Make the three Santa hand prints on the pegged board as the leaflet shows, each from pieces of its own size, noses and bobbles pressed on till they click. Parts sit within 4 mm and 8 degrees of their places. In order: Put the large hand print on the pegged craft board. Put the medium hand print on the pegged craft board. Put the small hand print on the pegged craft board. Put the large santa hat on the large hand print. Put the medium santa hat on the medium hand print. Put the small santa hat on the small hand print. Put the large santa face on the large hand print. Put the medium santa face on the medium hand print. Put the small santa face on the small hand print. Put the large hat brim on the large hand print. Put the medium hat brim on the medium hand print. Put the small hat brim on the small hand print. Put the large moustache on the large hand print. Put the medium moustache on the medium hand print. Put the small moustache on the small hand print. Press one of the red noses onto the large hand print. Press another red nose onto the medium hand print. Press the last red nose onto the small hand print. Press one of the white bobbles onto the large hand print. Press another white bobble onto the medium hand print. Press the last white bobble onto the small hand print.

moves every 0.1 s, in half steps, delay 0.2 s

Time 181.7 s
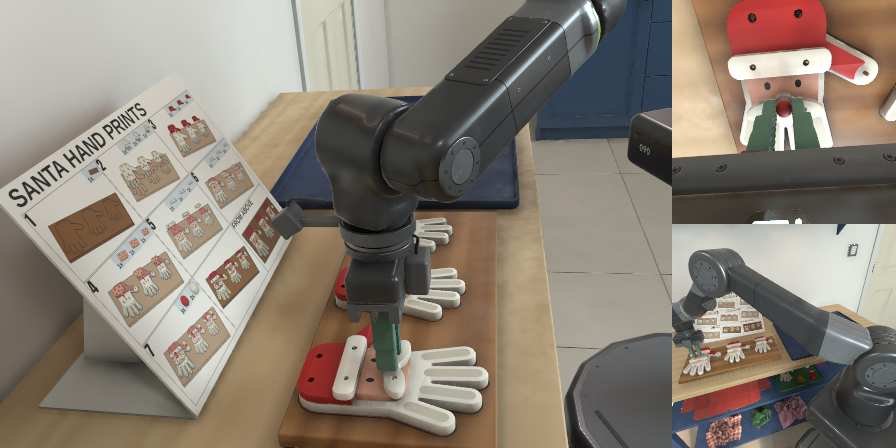C527 R502611388500600500520500598015e573511431

hold
R502510502
R502520502
R502522502
R502520502502500500500
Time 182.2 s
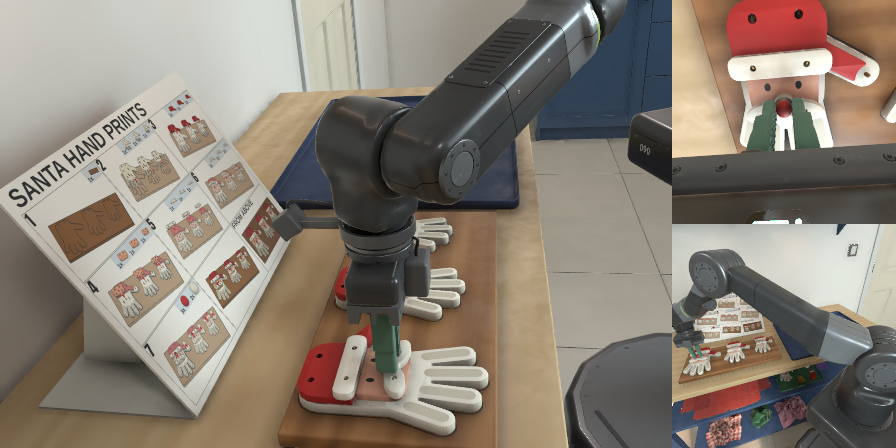C527 R502612388500600499520501598015e573511431

R502510502
R502498502
R502492502
R502486502
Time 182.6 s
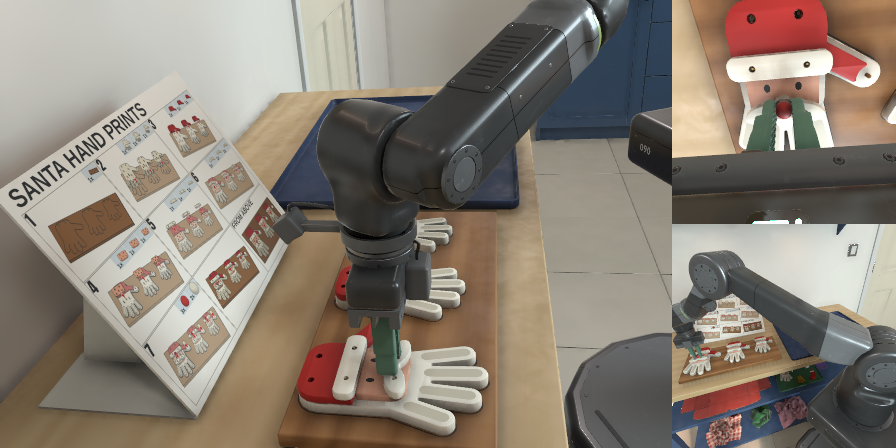C527 R502612388500600500520500598015e573512431

hold
R502488502
hold
hold
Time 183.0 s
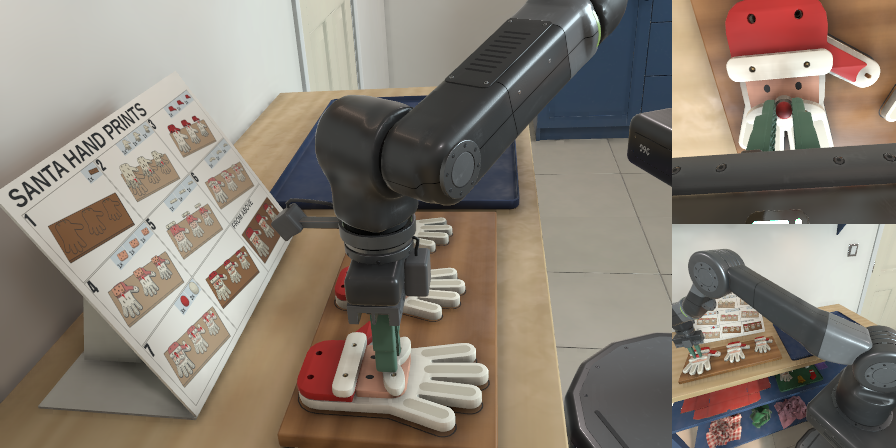C527 R502611388500600500521500598015e573511431

R502500502
R504506502500500500512
hold
R502500502
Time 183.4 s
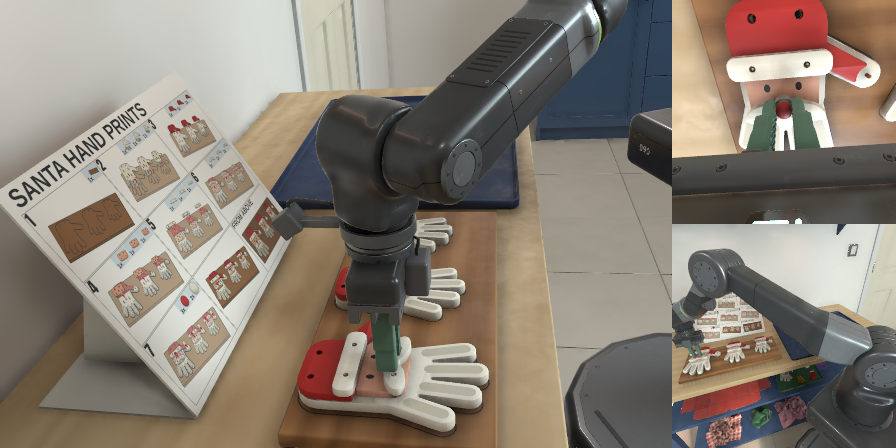C527 R502612388500600500521500598015e573511431

R502498502
R500496502
R500482502
R503466508
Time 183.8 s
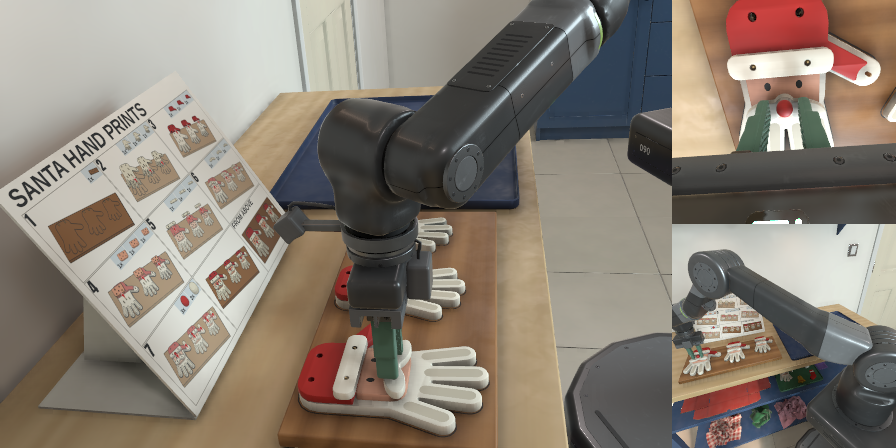C527 R503612388500600500520500598027e573511431

R511458529
R519462556500500500497
R526476582
R532492599500500500497
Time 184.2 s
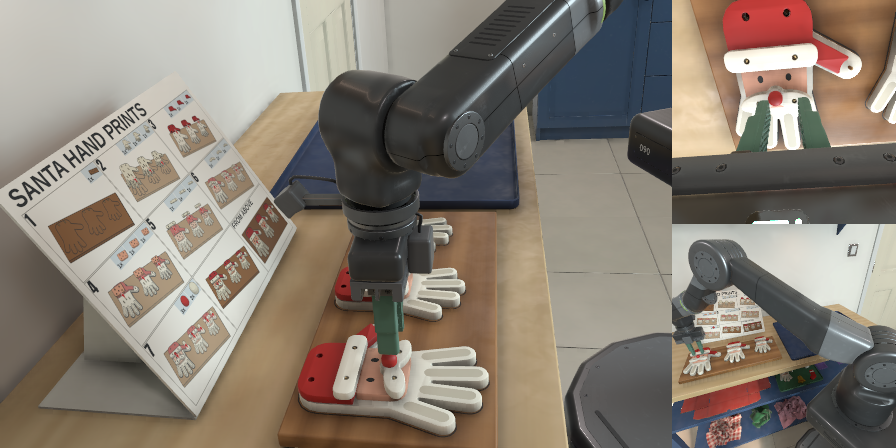C527 R504606391500600500520500598027e575506433

R534502607
R534504607
R534504607
R534504607
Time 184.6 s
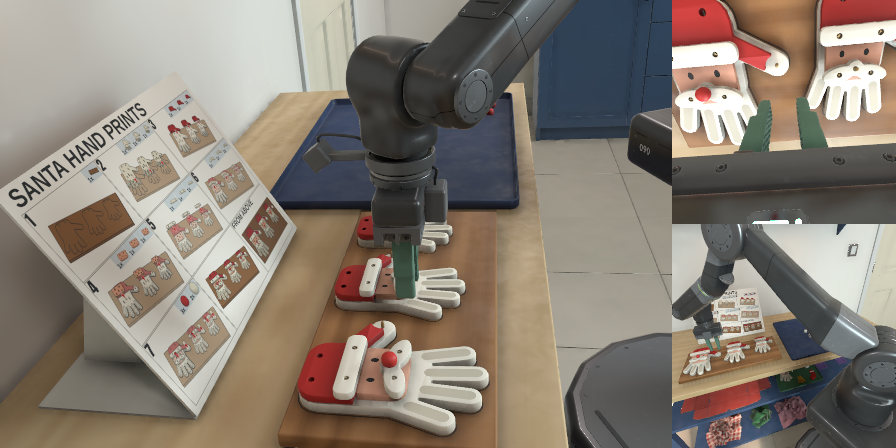C527 R510604412499600500520500598024e578492443

R534504607
R534504607
R534504607
R534504607
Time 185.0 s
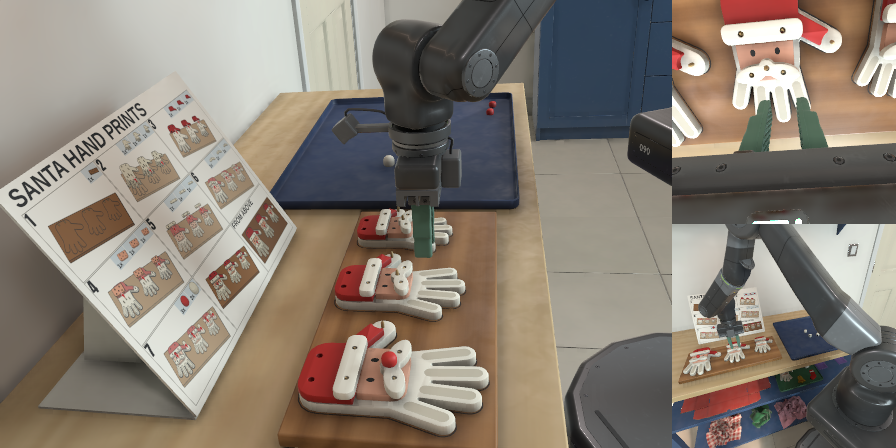C527 R518606435500600500520500598024e580482454

R534504607
R534504607
R534504607
R534504607
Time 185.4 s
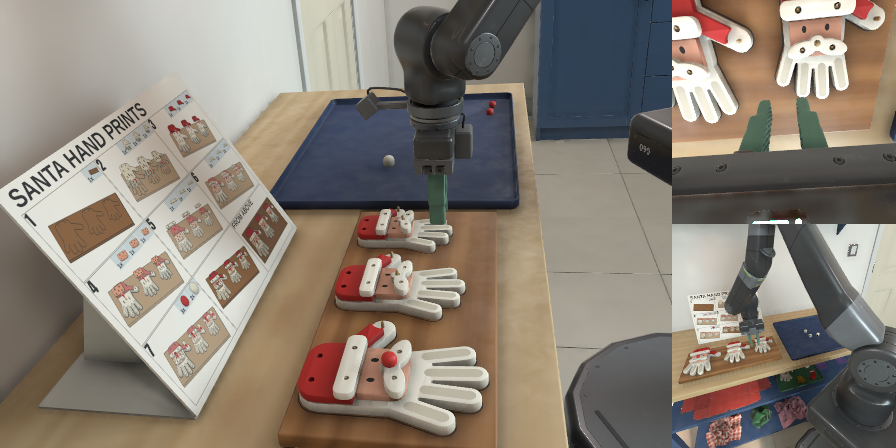C527 R525607458500600500520500598024e581475465

R534504607
R534504607
R534504607
R534504607
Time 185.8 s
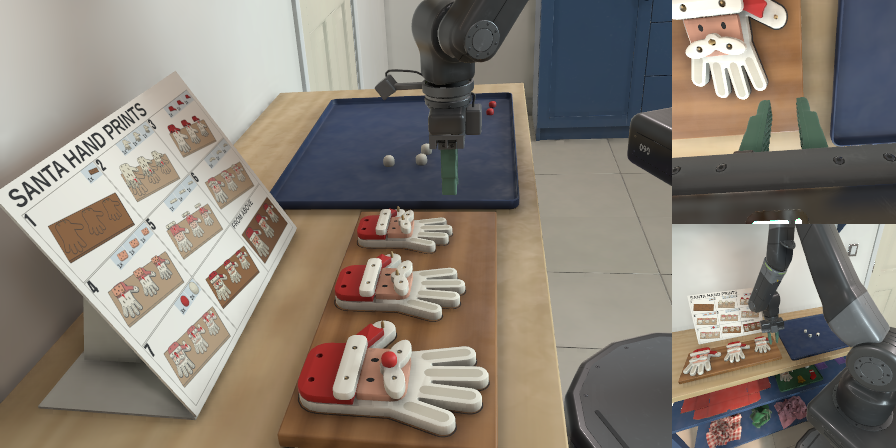C527 R533608481500600500520500598024e582471477

R534506607
R534506605
R534504605
R536504605
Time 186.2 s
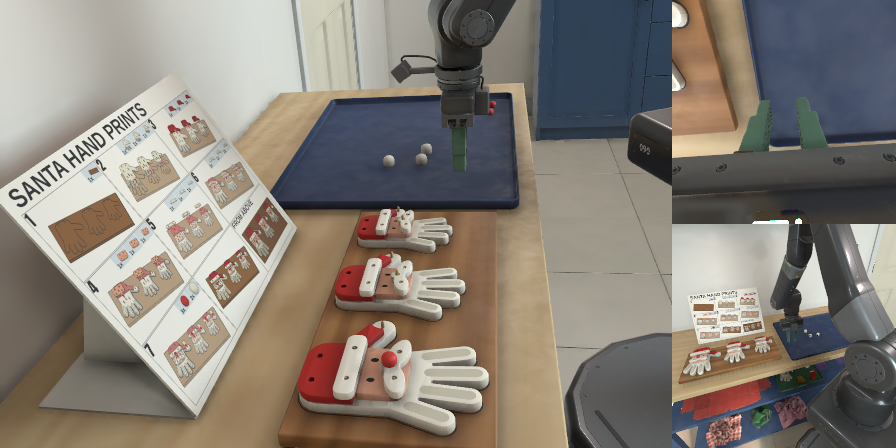C527 R540609504500600500520501598024e582469490

R534504605
R534504605
R534504607
R534506607502502500500
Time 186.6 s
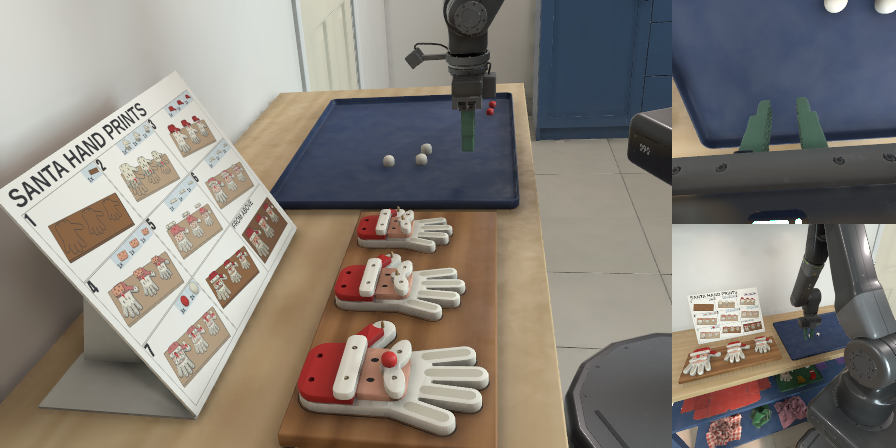C527 R547611527500600499520501598024e582469504

R534506605
R534504605
R534504605
R534504605
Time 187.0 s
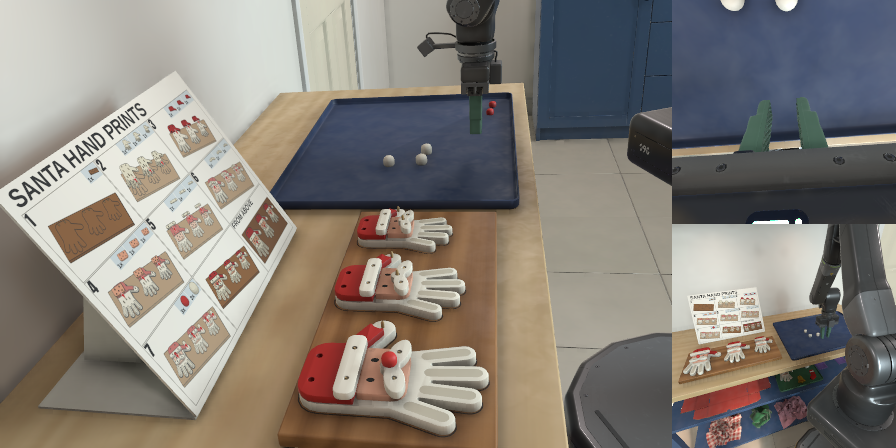C527 R555612550500600500521501598024e584470520

R532504605
R534504605
R534506605
R534506603
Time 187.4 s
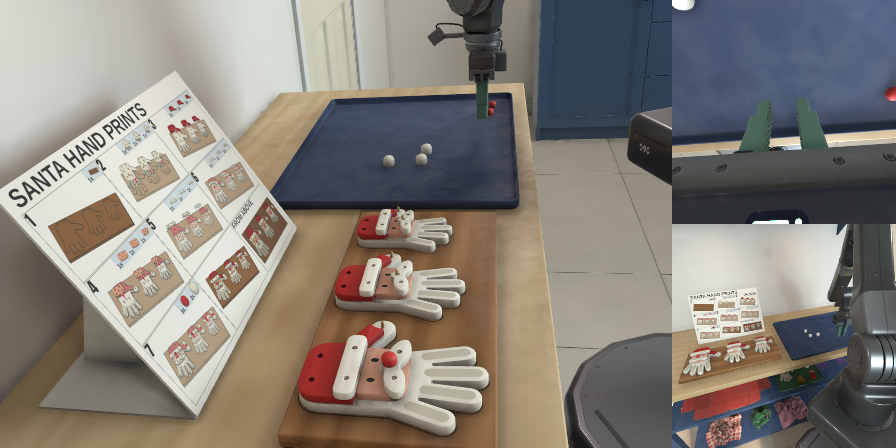C527 R562613573500600499521501598024e587473535

R531508595
R528510583
R519514560
R512516535
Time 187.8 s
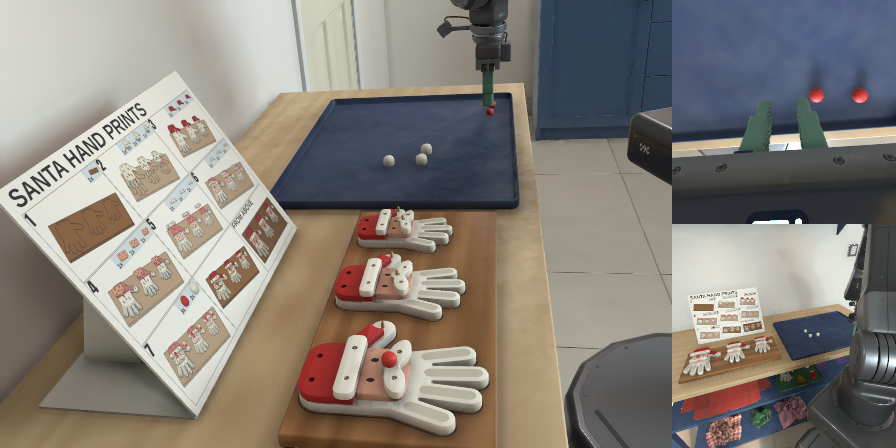C527 R569615595500600500521500598024e591478549

R506510515
hold
hold
hold
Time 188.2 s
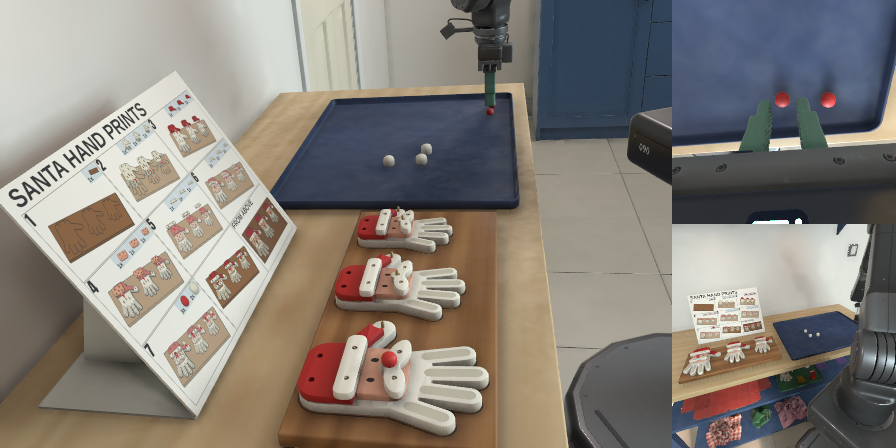C527 R571618602500600500521500598024e592482555

hold
hold
R501500494
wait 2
R500498500
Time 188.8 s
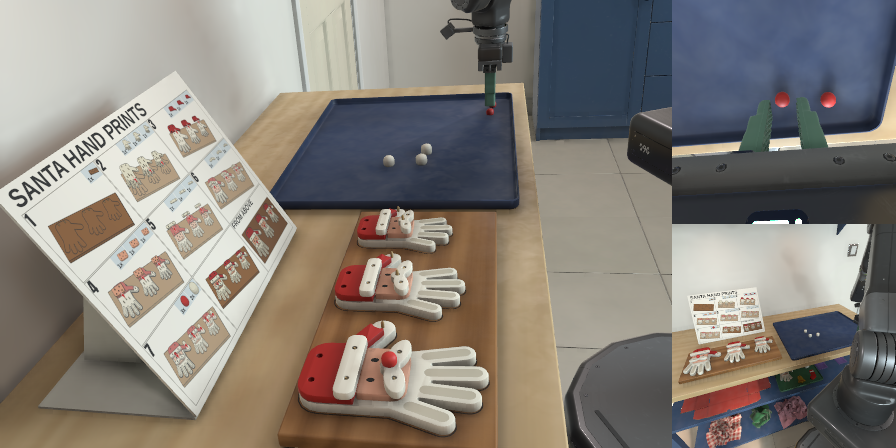C527 R571618602500600500521500598024e592482555

hold
R502500498
R502508498
R500518498
R500524500
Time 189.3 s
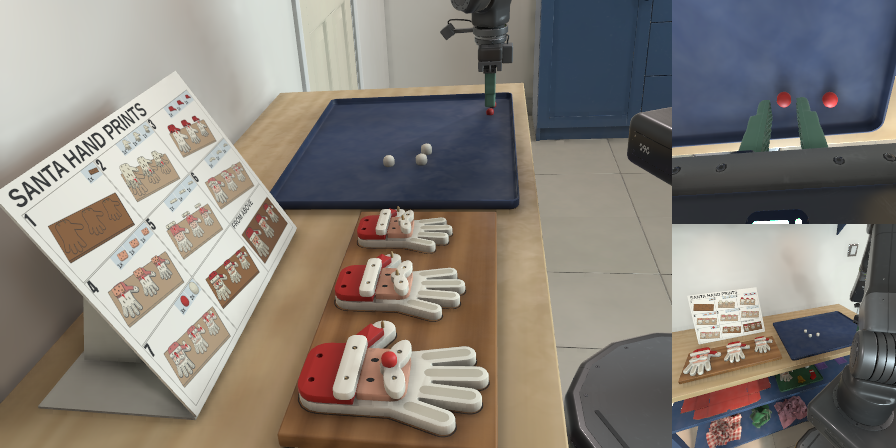C527 R571618601500600500521500598024e592482555

R500520500
R502512498
hold
hold
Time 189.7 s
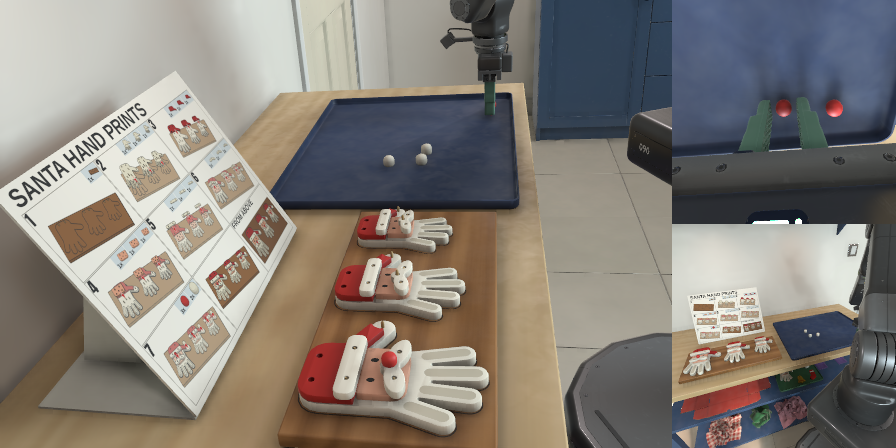C527 R571623602500600500521500598024e590485557

R500498500500500500494
hold
R502498500500500500494
hold
R502498498500500500494
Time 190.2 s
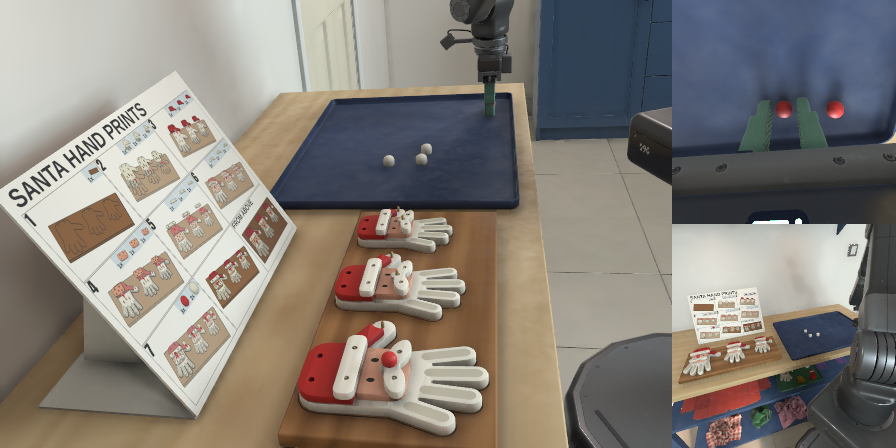C527 R571623602500600500521500598024e590485557

R502498498500500500494
hold
R500500498500500500495
R500500498
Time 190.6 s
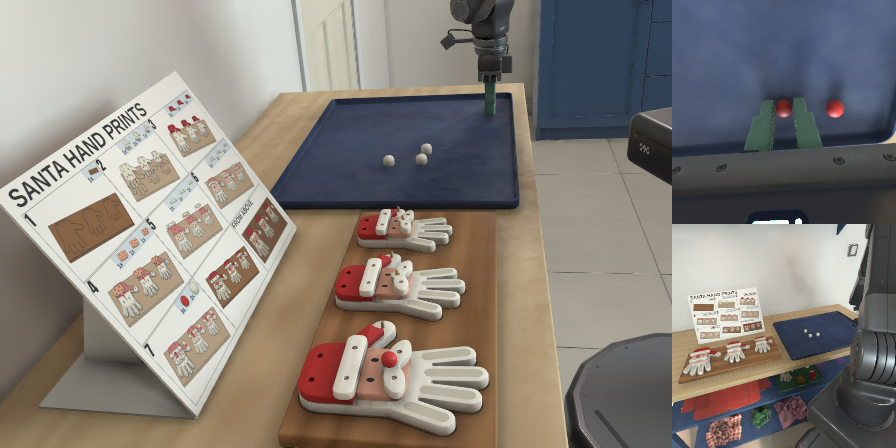C527 R571623601500600500521500598015e590485557

R500498498500500500494
R502498500500500500504
hold
hold
hold
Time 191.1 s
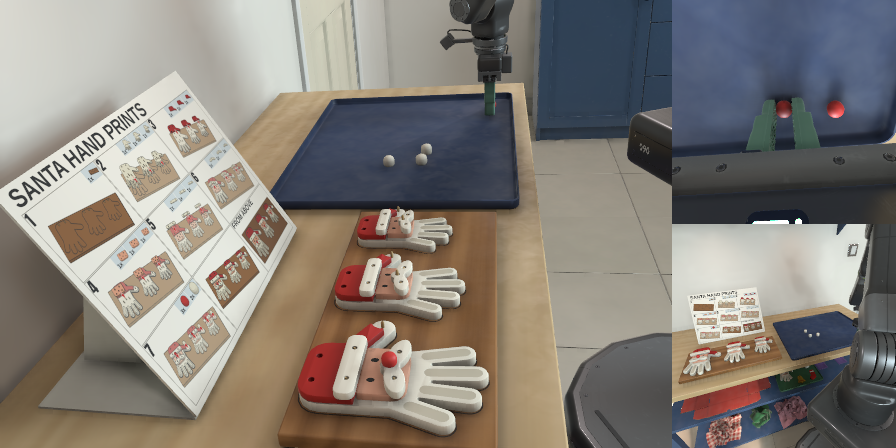C527 R571623601500600500521500598015e590485557

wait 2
R496488486
R491478471
R482476446
R473482423
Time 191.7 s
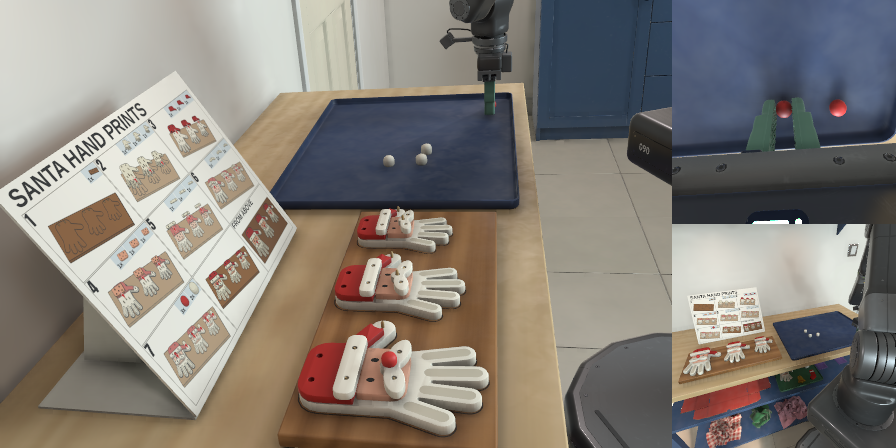C527 R571622601500600500521500598015e590484556

R467486405
R464490397
R464490395
R464490395
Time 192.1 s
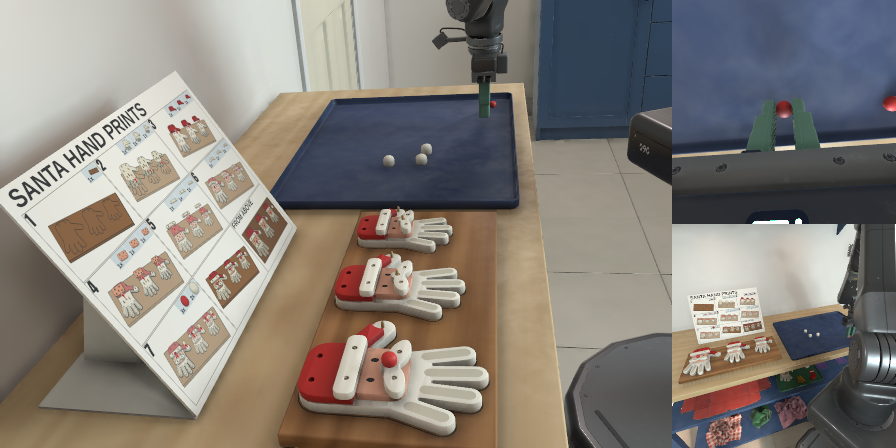C527 R565618585500600500521500598015e587479546

R464490395
R464490395
R464490395
R464492395
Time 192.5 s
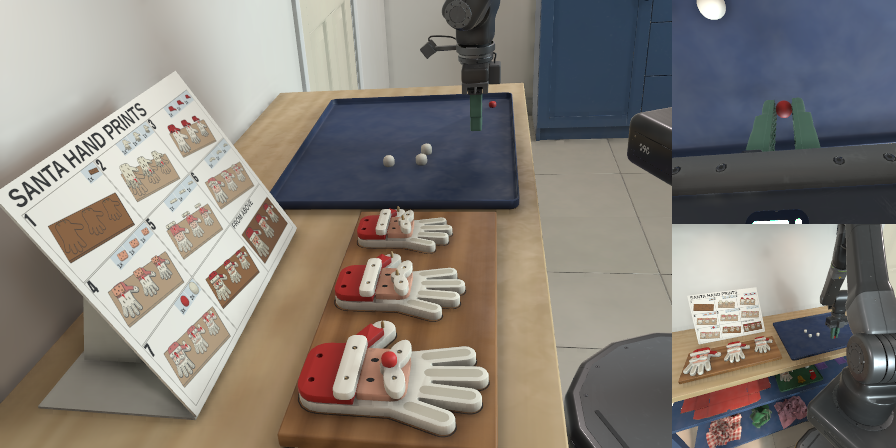C527 R557617563500600500521500598015e582475531

R464492395
R464490395
R464490393
R464490393
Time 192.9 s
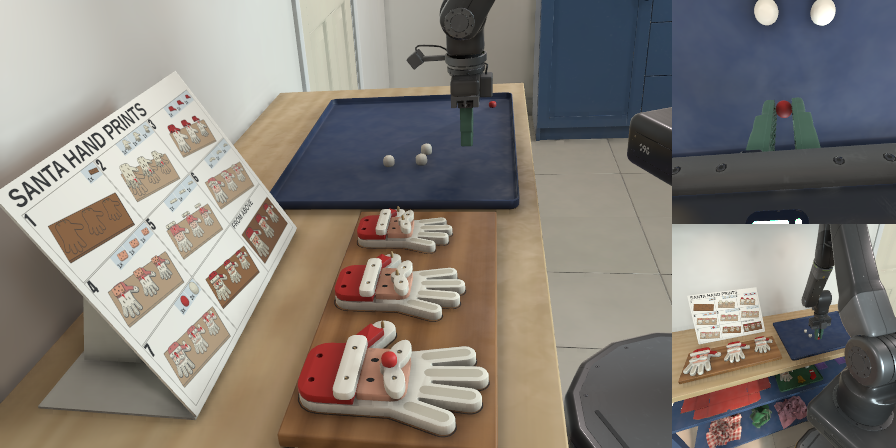C527 R548615540500600500521500598015e579473515

R464490395
R464490397
R464490395
R464492395
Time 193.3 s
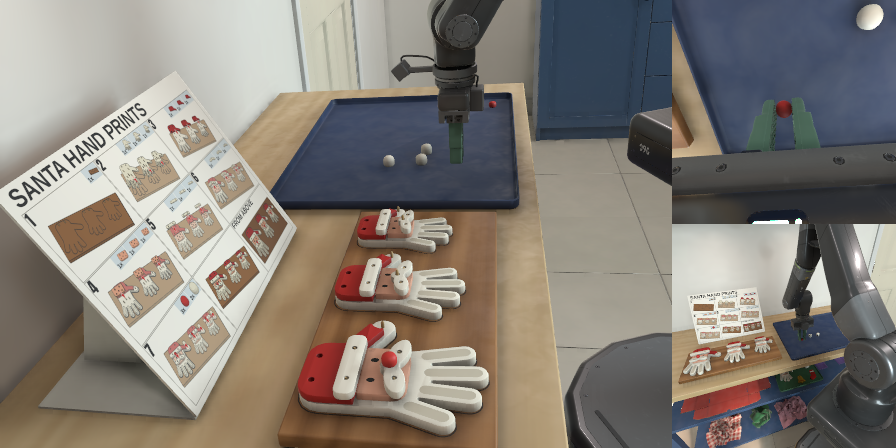C527 R539613515500600500521499598015e578472500

R464492395
R464490397
R464490397
R464490395
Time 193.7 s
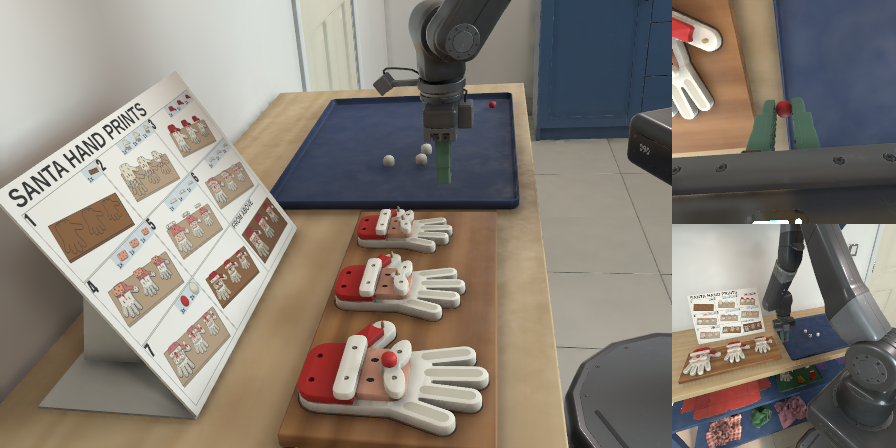C527 R531611492500600500521499598015e578473486

R464490395
R464492397498498500500
R462492398
R462490398
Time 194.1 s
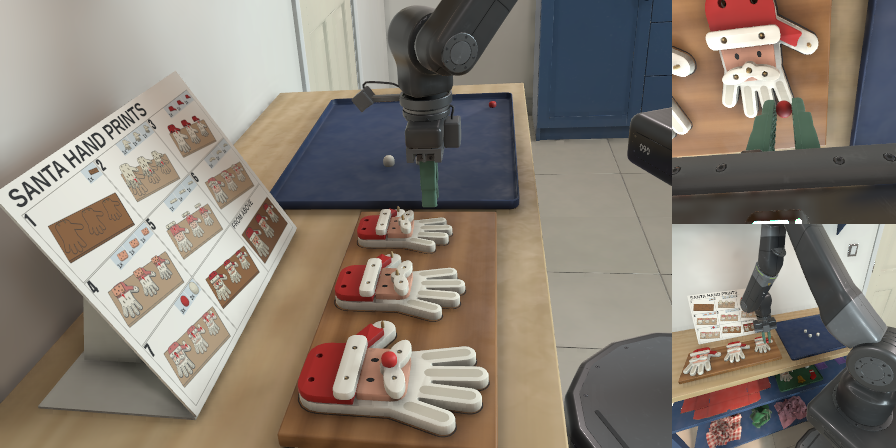C527 R522609470500600500521500598015e577475474

R464490397
R466492399
R467494405
R470500417
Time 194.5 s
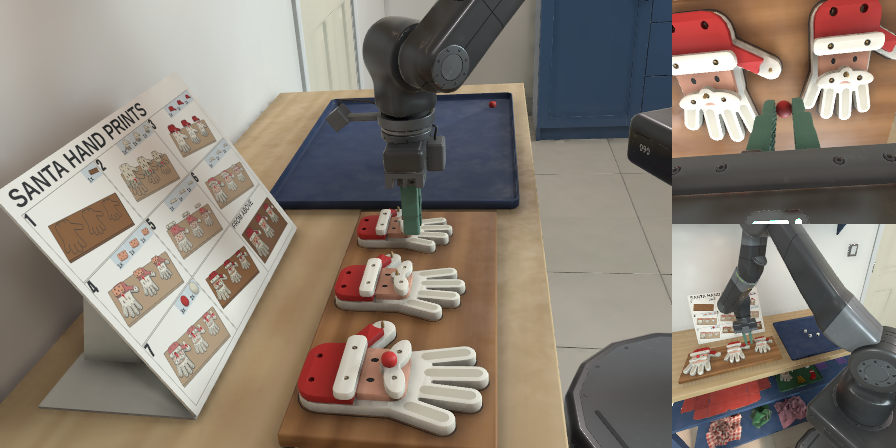C527 R515608450500600500521500598015e576481463

R479506440
R488510463
R496508484
hold
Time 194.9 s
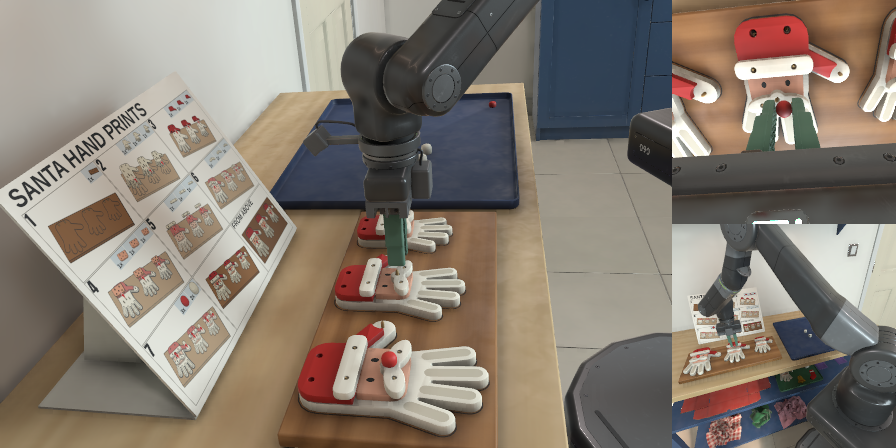C527 R508608431500600500520500598015e574488454

hold
hold
R500498502
hold
R500504504
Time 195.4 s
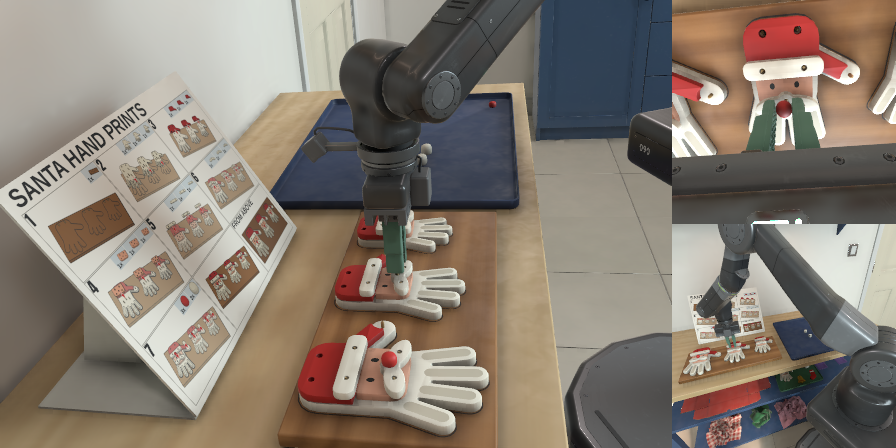C527 R508609430500600500520500598015e574489452

R500508504
R502510502
R502508502
hold
hold
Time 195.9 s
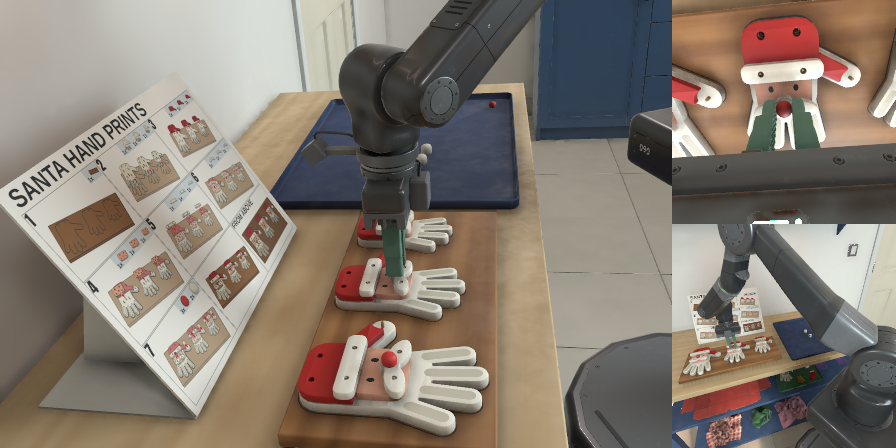C527 R508611430500600500520500598015e573490452

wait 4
R502498504
hold
hold
hold
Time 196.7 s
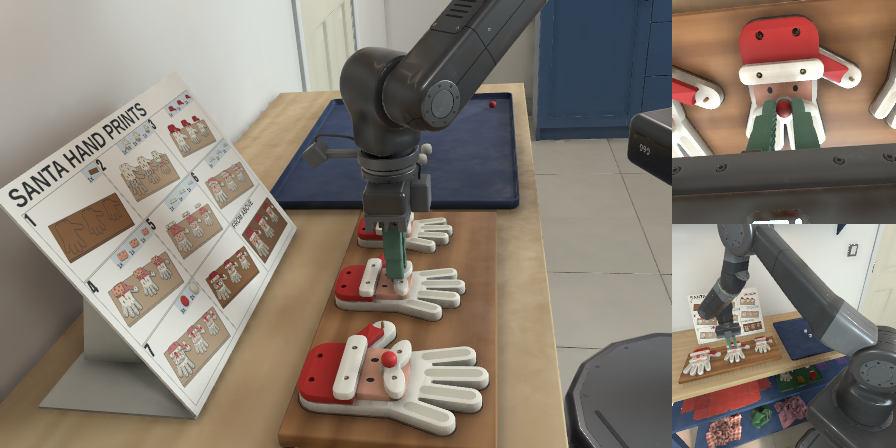C527 R508611430500600500520500598015e573490452

R500510502
R500520502
R500522502
hold
R502508502
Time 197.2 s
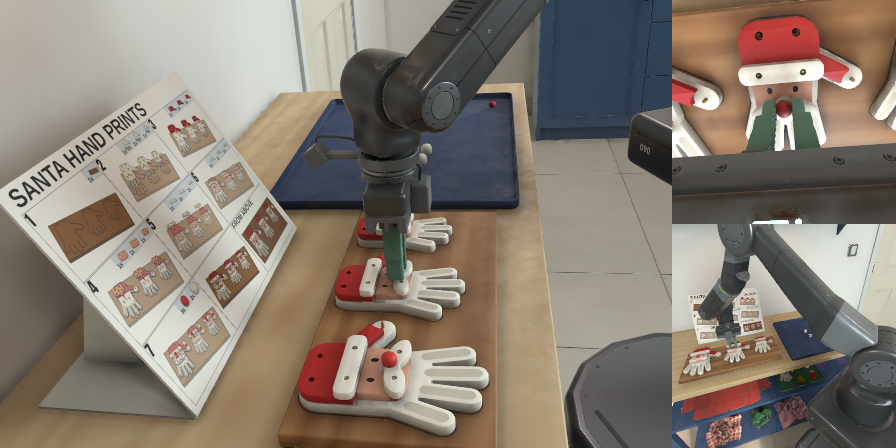C527 R508612430500600499520501598015e572491452

R502498502
R502492502
R502486502
R502486502
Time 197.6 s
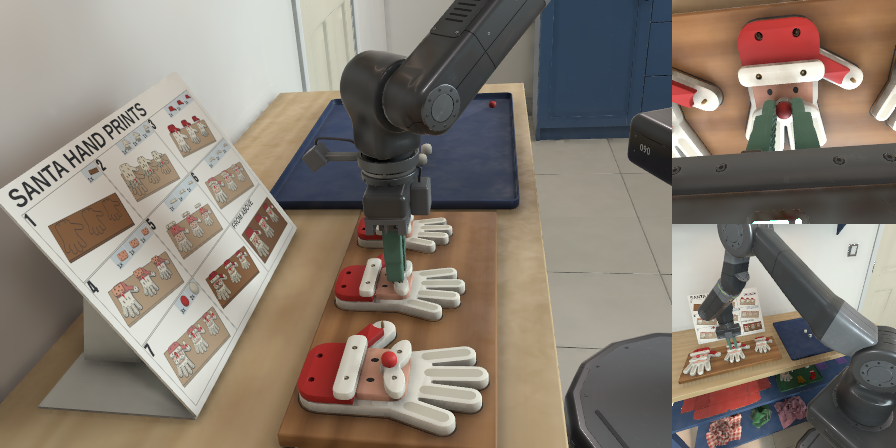C527 R508612430500600500520500598015e572491452

hold
hold
R502502502
R502506502500500500510
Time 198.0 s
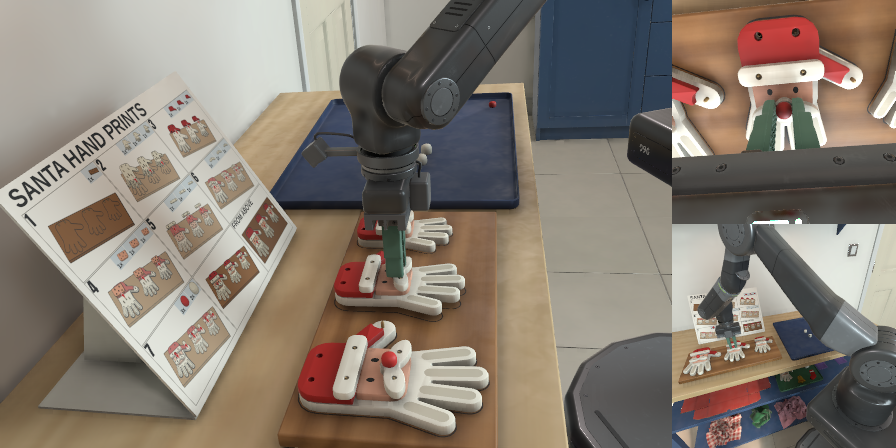C527 R508611430500600500520500598015e573490452

R502506500500500500506
hold
hold
hold
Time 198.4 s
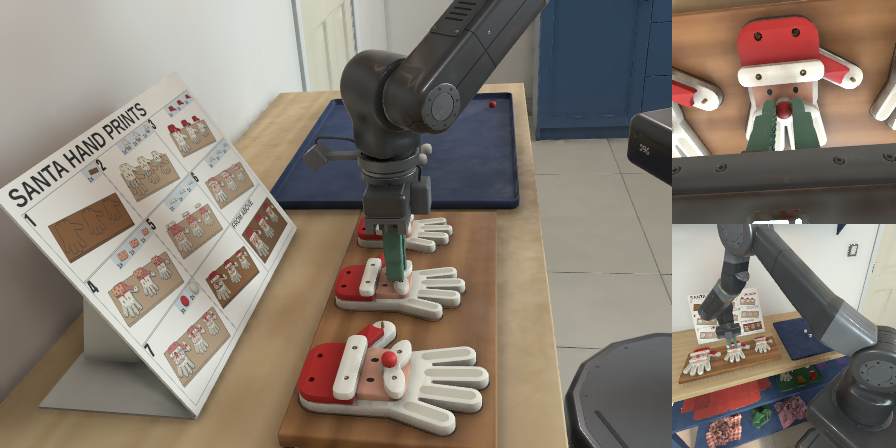C527 R508612430500600500520500598015e573491452

R502498502
R502496502
R502482502
R502464504
R506452517
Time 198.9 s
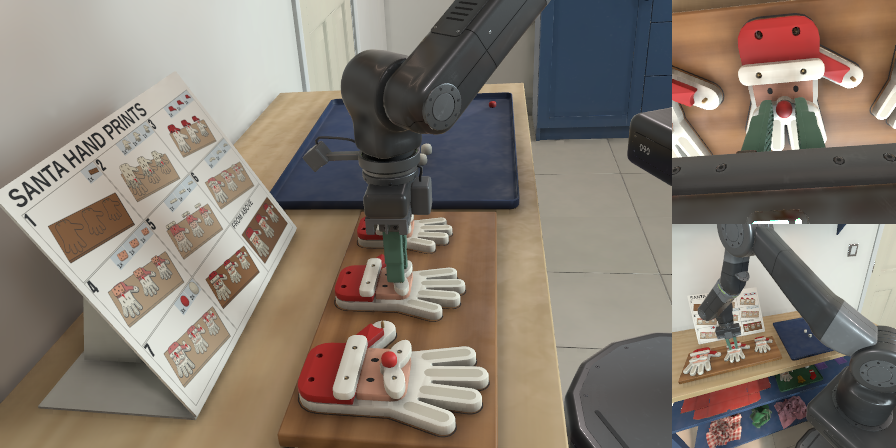C527 R508612430500600500520500598021e573490452

R512450535500500500504
R523466562
R532486587
R536500601
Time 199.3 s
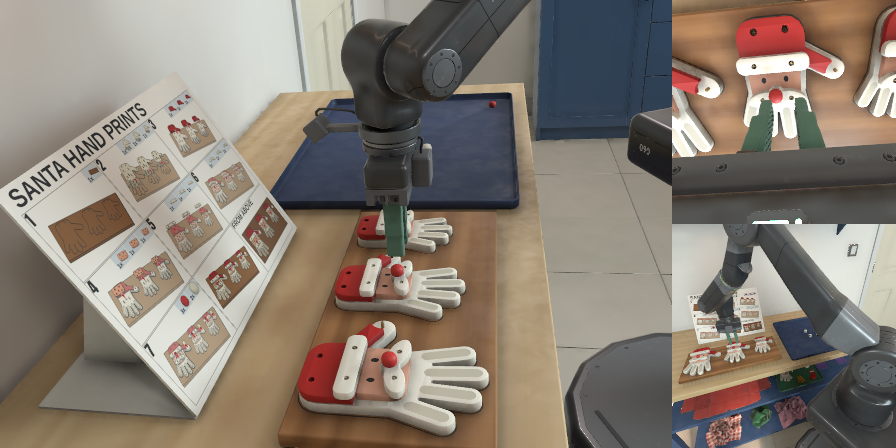C527 R509603434500600500520500598021e576484456

R538506604
R538508604
R538506604
R538506604
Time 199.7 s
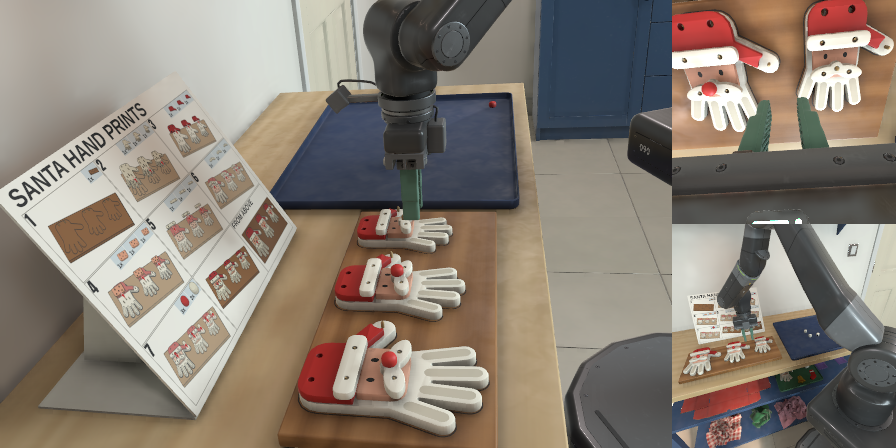C527 R516602454500600499520501598025e579476466

R538506604
R538506604502502500500
R540508604
R540506604
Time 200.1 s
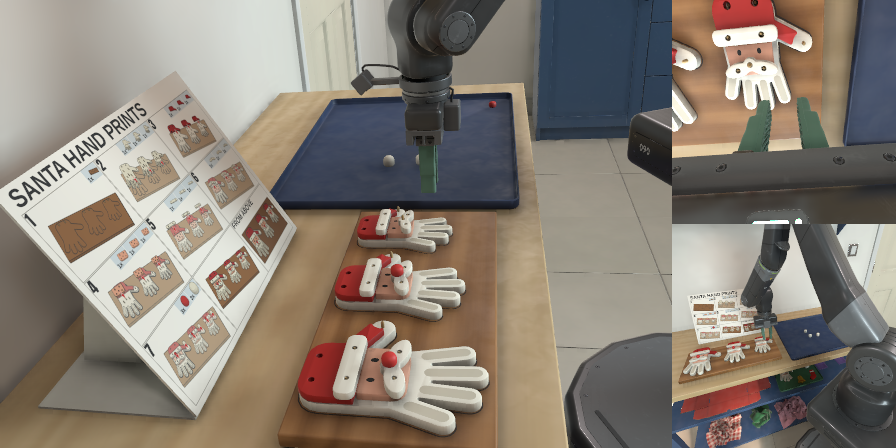C527 R525604476500600499520501598025e581472477

R538506604
R538506604
R538508602
R538508602
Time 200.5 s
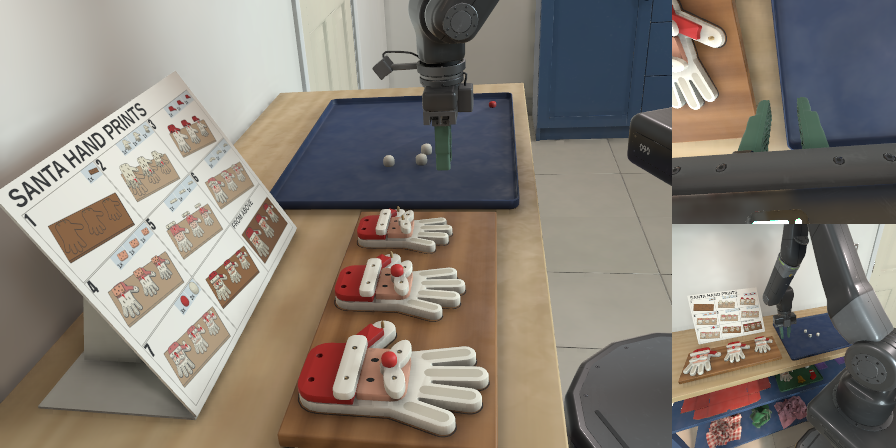C527 R532606496500600499521501598025e582469489

R538508604
R538506604
R540506602
R540506602
